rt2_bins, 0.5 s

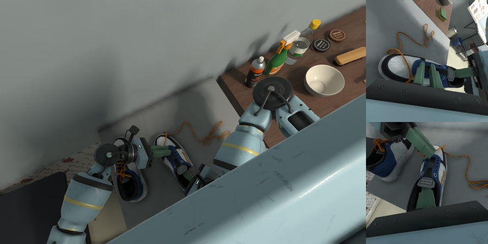R 374 -7 93, 65 23 -72, 34 -94 0, 0. L 482 3 102, -33 -72 -61, -89 3 45, 13. Base. Camera 307 -37 744, 33 -11 -94, -59 -80 -11

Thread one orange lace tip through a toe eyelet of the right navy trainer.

0 128 128 128 128 128 128 255 125 126 121 128 128 128 225 128 128 128
